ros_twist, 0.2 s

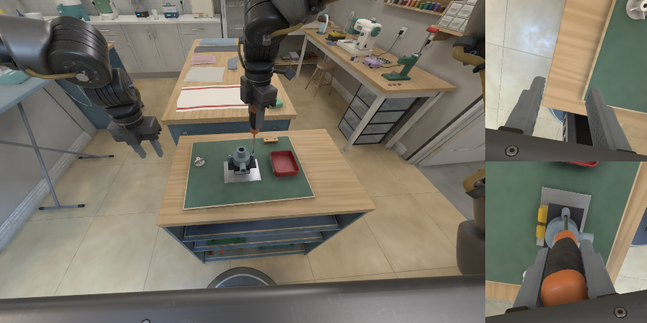R 545 -60 265, 0 -1 -100, -90 -44 0, 29. L 489 272 194, 0 0 -100, 6 -100 0, 43. Base. Head -2 50. Camera 127 -3 568, 65 -3 -76, -4 -100 0

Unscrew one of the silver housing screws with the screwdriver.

right_twist: {linear: {x: 0.001, y: -0.001, z: 0.027}, angular: {x: -0.01, y: -0.01, z: -0.10}}
right_gripper: {position: 0.000}
left_twist: {linear: {x: 0.000, y: 0.000, z: 0.000}, angular: {x: 0.00, y: 0.00, z: 0.00}}
left_gripper: {position: 0.043}
cmd_vel: {linear: {x: 0.000, y: 0.000}, angular: {z: 0.00}}
head: {pan: 0.00, tilt: 0.00}
